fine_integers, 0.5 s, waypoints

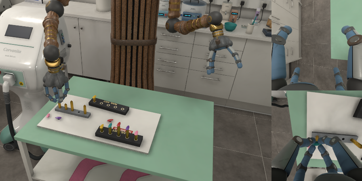R 607 -495 884, 0 0 -100, 88 47 0, 18, tips 0 -19 179, 18 0 179, 0 18 179, -19 0 179. L 625 439 1079, 54 19 -82, 31 -95 -2, 195, tips 0 110 179, 110 0 179, 0 -110 179, -110 0 179. Base. Camera 1797 -212 1721, -83 11 -55, 10 99 4
60723,-49497,88399,-16120,-26936,60,1793,0,-1905,17930,1823,13,17920,23,1847,17895,-1907,34,17916,62460,43868,107923,-28579,-4451,-8967,19540,0,10976,17883,10984,0,17879,0,-10979,17881,-10982,2,17879,0,0,0

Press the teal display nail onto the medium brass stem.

60766,-49413,87559,-16119,-26954,52,260,0,-1056,17467,424,101,17122,129,498,17179,-594,-64,17153,62457,43880,107922,-28581,-4453,-8969,19540,0,10979,17881,10987,0,17877,0,-10987,17877,-10987,2,17877,-10,-13,0
